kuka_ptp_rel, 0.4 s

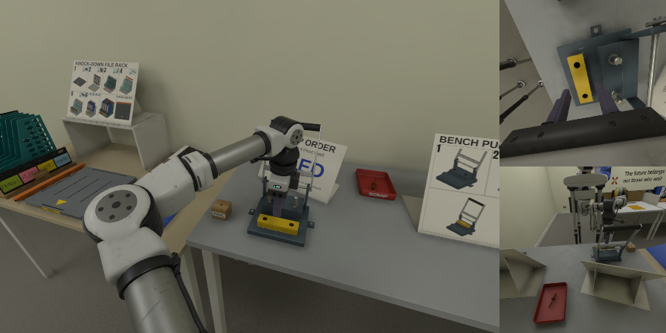R joints -71 104 82 97 75 96 54, 718 186 98, 0 1 -100, 99 16 0, 46. Torso joints 549. Camera 250 41 515, 77 39 -51, 45 -89 0

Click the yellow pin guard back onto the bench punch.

PTP_REL {A1 -0.32, A2 -1.16, A3 1.25, A4 1.44, A5 1.23, A6 -1.37, A7 -0.66}
